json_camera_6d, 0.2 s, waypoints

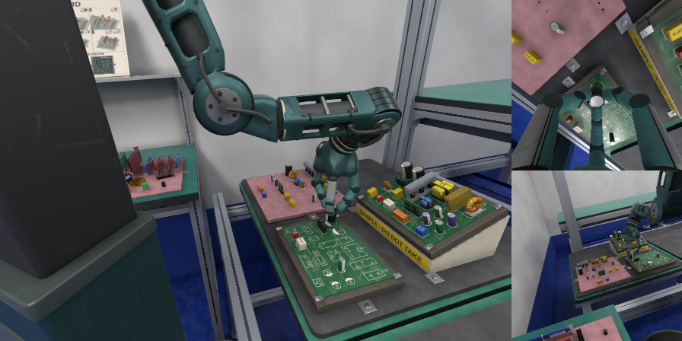R 181 84 571, 5 91 41, 59 31 -75, 19, tips 0 -18 152, 16 9 152, -15 9 152. Base. Camera 334, -6 -91 -40
{"arm": {"position": [0.181, 0.084, 0.571], "rotation": [0.808, -0.282, 0.518, 0.587, 0.309, -0.748], "gripper": 0.019, "thumb": [0.000, -0.018, 0.152], "index": [0.016, 0.009, 0.152], "middle": [-0.015, 0.009, 0.152]}, "base": [0.000, 0.000, 0.000]}

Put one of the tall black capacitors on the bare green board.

{"arm": {"position": [0.181, 0.085, 0.572], "rotation": [0.792, -0.282, 0.542, 0.609, 0.297, -0.735], "gripper": 0.004, "thumb": [0.000, -0.009, 0.149], "index": [0.007, 0.003, 0.148], "middle": [-0.006, 0.002, 0.147]}, "base": [0.000, 0.000, 0.001]}
